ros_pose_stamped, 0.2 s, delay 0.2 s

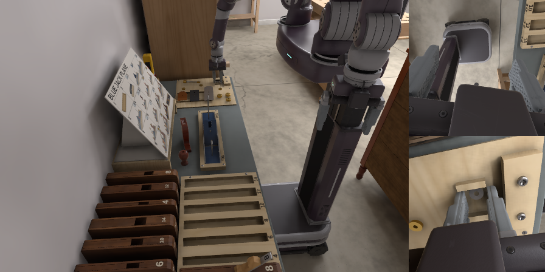R 357 -468 12, 0 0 -100, -100 2 0, 27. L 131 443 323, 0 -1 -100, 96 -28 0, 94. Base. Camera 479 946 716, -1 -79 -62, -100 5 -5
right_pose: {position: {x: 0.3569, y: -0.4680, z: 0.0123}, orientation: {x: 0.702, y: -0.713, z: -0.002, w: 0.001}}
right_gripper: {position: 0.0272}
left_pose: {position: {x: 0.1314, y: 0.4428, z: 0.3229}, orientation: {x: 0.799, y: 0.601, z: -0.002, w: 0.005}}
left_gripper: {position: 0.0940}
base: {forward: 0.0000, left: 0.0000, turn_left: 0.000}

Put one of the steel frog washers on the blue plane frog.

right_pose: {position: {x: 0.3562, y: -0.4682, z: 0.0126}, orientation: {x: 0.701, y: -0.713, z: -0.002, w: 0.001}}
right_gripper: {position: 0.0232}
left_pose: {position: {x: 0.1312, y: 0.4429, z: 0.3228}, orientation: {x: 0.799, y: 0.601, z: -0.003, w: 0.005}}
base: {forward: 0.0000, left: 0.0001, turn_left: 0.000}
